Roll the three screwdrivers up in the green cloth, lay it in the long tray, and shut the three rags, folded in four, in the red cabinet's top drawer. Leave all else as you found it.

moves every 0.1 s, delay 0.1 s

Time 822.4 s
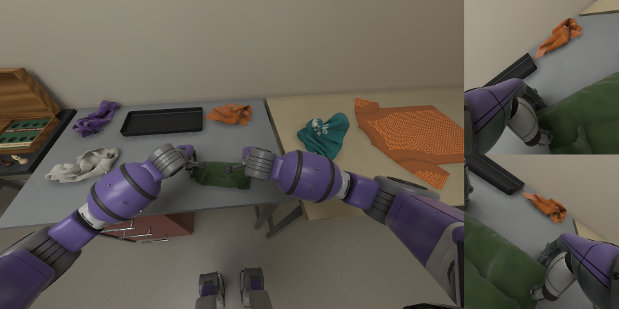C555 R514630327500600500503500600042t515518624i524575625m506575625r490540566e585580275 L460630329500600500509500400038t515481624i524427625m507427625r490460567e409587251 E495555

Rt500504500i500495500m500495500 Lt500496500i500505500m500505500
Rt500504500i500495500m500495500 Lt500496500i500505500m500505500
Rt500504500i500495500m500495500 Lt500496500i500505500m500505500
Rt500504500i500495500m500495500 Lt500496500i500505500m500505500
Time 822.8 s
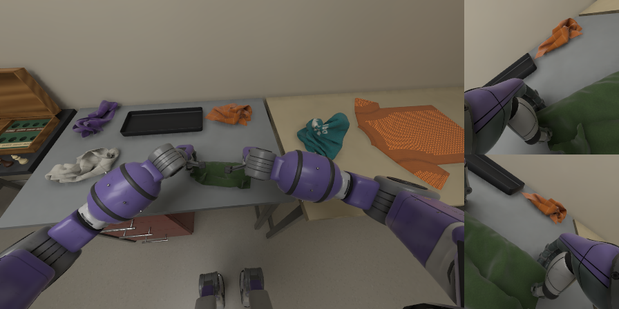C555 R514630327500600500503500600032t515522624i524569625m506569625r490540566e585580275 L460630329500600500509500400028t515476624i524433625m506434625r490460567e409587251 E495555

Rt500504500i500495500m500495500 Lt500496500i500505500m500505500
Rt500504500i500495500m500495500 Lt500496500i500505500m500505500
Rt500505500i500495500m500494500 Lt500495500i500505500m500505500
Rt500505500i500495500m500494500 Lt500495500i500506500m500505500
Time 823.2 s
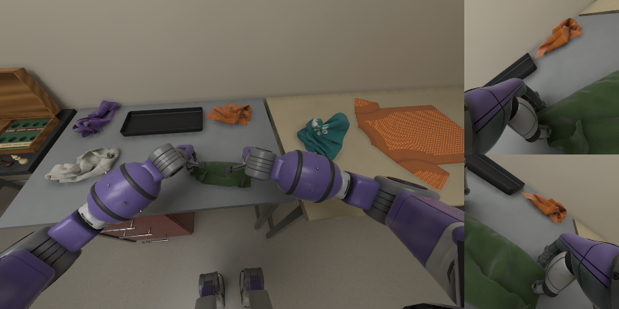C555 R514630327500600500503500600021t515527624i524563625m506562626r490540566e585580275 L460630329500600500509500400017t515472624i524439626m506440625r490460567e409586251 E495555

Rt499505500i500495500m500494500 Lt500495500i500506500m500505500
Rt499505500i500494500m500494500 Lt500495500i500506500m500505500
Rt500505500i500494500m500494500 Lt500495500i500507500m500506500
Rt500505500i500494500m500494500 Lt500494500i500507499m500506500
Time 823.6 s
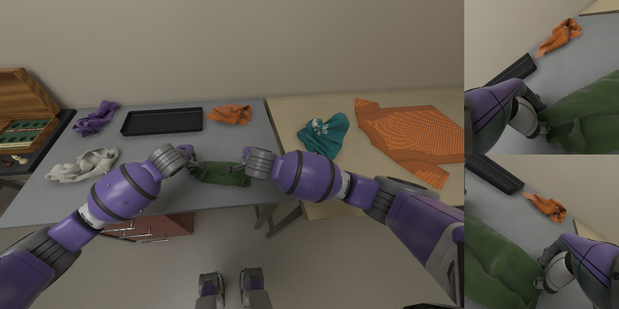C555 R514630327500600500503500600008t515533625i524556626m506555626r490540566e585580275 L460630329500600500509500400005t515466625i524445626m507446626r490460567e409586251 E495555

Rt500505500i500493500m500494500 Lt500494499i499507498m500506499
Rt500506500i499493499m500494500 Lt500492499m500505499
Rt500506499i499494498m500496499 Lt500493498m499503498r500500499
Rt500508500 Lt501484495i497507497m499507496r500500497
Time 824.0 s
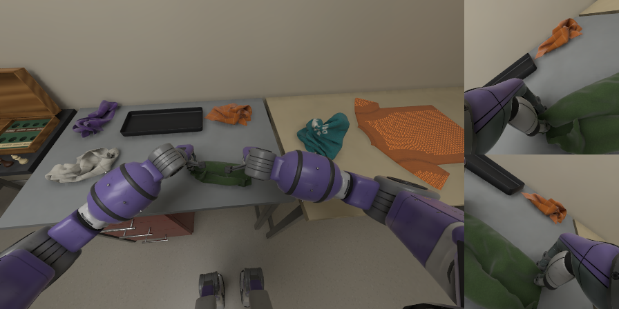C555 R514630327500600500503500600000t515536625i524550626m507549627r490540566e585580275 L460630329500600500509500400000t515465626i525450626m507450626r490460567e409586251 E495555

Rt500509497i499497499m499495497 Lt502476491i496512496m498511494
Rt501518493i497492497m499491495r500500497 Lt502473489i496513494m498512493r500500497
Rt502526489i496488495m498487492 Lr500500497
Rt503528488i496488494m498487492r500500497 Li495512495r500500497
